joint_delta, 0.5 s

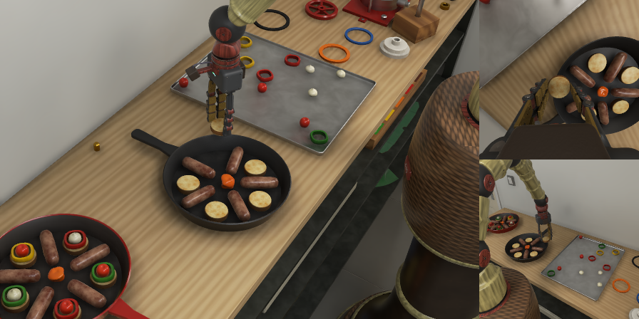R joints 9 35 34 75 -1 36 142, 653 -100 96, -1 -1 -100, -49 87 0, 50. Torso joints 411. Base. Camera 620 1237 1226, -1 -73 -68, -100 -5 7

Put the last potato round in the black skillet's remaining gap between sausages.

R451526499481506494584497 B500500500
